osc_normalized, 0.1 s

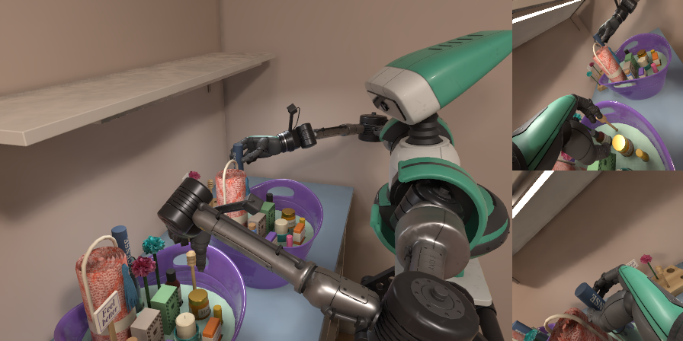R 516 -73 314, 34 90 -27, 94 -35 2, 23, tips 15 27 124, 23 64 125, 6 64 125, -10 42 56, -22 42 51. L 442 339 269, 8 -16 -98, -50 85 -18, 43, tips 15 -18 124, 24 -76 125, 6 -76 125, -10 -40 66, -21 -39 60. Base. Camera 135 889 684, 30 -88 -37, -95 -32 -2

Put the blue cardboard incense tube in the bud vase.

[0.000, -0.003, -0.084, 0.000, 0.000, 0.000, 0.84, 0.000, 0.000, 0.000, 0.000, 0.000, 0.000, 0.000, 0.000, 0.000, 0.000, 0.000, 0.000, 0.000, 0.000, 0.000, 0.000, 0.000, 0.000, 0.000, 0.000, 0.000, 0.10, 0.000, 0.000, 0.000, 0.000, 0.000, 0.000, 0.000, 0.000, 0.000, 0.000, 0.000, 0.000, 0.000, 0.000, 0.000, 0.000, 0.000, 0.000]
